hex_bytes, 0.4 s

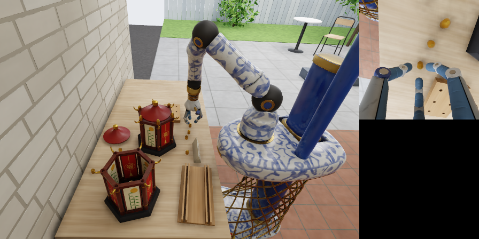R 100 714 953, 1 100 1, -96 1 27, 34, tips 0 -25 147, 22 13 147, -22 12 147. Base. Camera 765, 3 60 80, 100 -4 0

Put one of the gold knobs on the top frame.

7F48348DC800800800C20800800800800800800800800800800800800
